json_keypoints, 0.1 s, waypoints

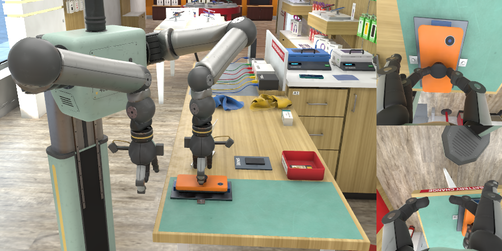R 380 -138 84, 0 0 -100, -58 82 0, 36, tips 0 -28 129, 23 94 137, 0 26 131, -23 94 137. L 442 52 53, 0 -1 -100, 56 -83 1, 26, tips 0 22 143, 23 -81 144, 0 -21 145, -23 -80 145. Base. Camera 1077 -820 651, -58 73 -37, 79 62 0
{"right": {"points": [380.5, -137.8, 204.2, 396.5, -160.8, 84.2, 364.1, -114.8, 84.3], "thumb": [0.0, -28.0, 128.6], "index": [23.0, 93.6, 136.7], "middle": [0.0, 26.0, 131.1], "ring": [-23.0, 93.6, 136.6]}, "left": {"points": [441.7, 52.7, 173.1, 454.9, 33.0, 53.3, 429.4, 71.1, 53.0], "thumb": [0.0, 22.0, 143.1], "index": [23.0, -81.1, 144.2], "middle": [0.0, -21.5, 144.9], "ring": [-23.0, -79.5, 144.8]}, "base": [0.0, 0.0, 0.000]}

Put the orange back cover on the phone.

{"right": {"points": [381.1, -136.2, 203.5, 396.8, -160.1, 83.5, 364.0, -114.1, 83.4], "thumb": [0.0, -28.0, 128.7], "index": [23.0, 97.6, 133.1], "middle": [0.0, 25.8, 131.1], "ring": [-23.0, 97.6, 133.1]}, "left": {"points": [442.9, 52.8, 176.2, 452.2, 37.6, 56.2, 432.7, 66.8, 56.1], "thumb": [0.0, 23.0, 143.1], "index": [23.0, -81.0, 144.3], "middle": [0.0, -21.4, 145.9], "ring": [-23.0, -79.3, 144.9]}, "base": [0.5, 0.2, 0.000]}
